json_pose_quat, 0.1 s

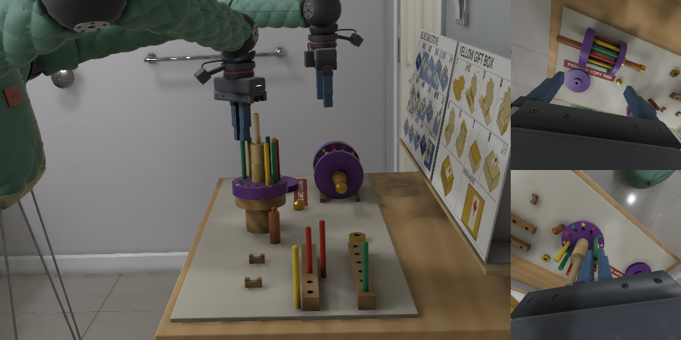R 659 -164 211, 0 0 -100, -67 74 0, 8. L 864 57 242, 0 0 -100, 0 -100 0, 110. Camera 646 -1591 509, 2 97 -26, 100 -4 -5
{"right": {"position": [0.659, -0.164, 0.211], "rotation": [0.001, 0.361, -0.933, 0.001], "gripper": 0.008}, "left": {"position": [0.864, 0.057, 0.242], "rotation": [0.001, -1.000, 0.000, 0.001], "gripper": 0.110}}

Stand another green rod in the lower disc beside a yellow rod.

{"right": {"position": [0.659, -0.164, 0.197], "rotation": [0.001, 0.361, -0.933, 0.002], "gripper": 0.000}}
